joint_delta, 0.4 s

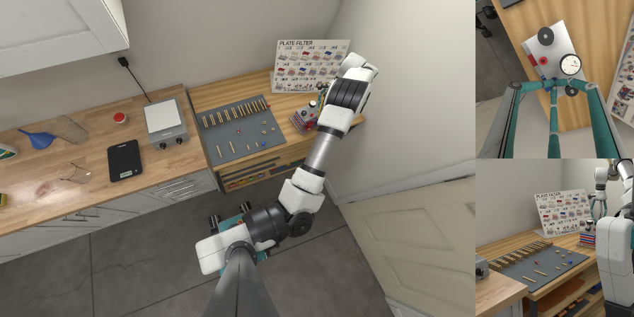R joints -43 147 -49 68 20 61 165, 483 -697 132, 0 0 -100, 64 -77 0, 3, tips 0 -7 198, 6 3 198, -9 3 198. Torso joints 340. Base. Camera 65 -26 979, 34 -13 -93, -36 -93 0

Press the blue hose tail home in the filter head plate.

R508504496505498501500537t500527488i468481483m535483483 B500500500
